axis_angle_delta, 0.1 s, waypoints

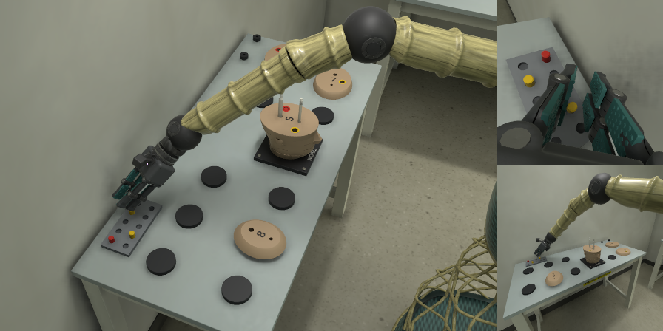R 1044 206 871, 52 53 -67, 71 -70 0, 21. Base. Camera 483 945 1932, 21 -65 -73, -95 -31 0

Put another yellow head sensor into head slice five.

position: 0.0 0.0 -0.8; rotation: -0.73 -0.22 0.65 0.5
base: 0.0 0.0 0.0
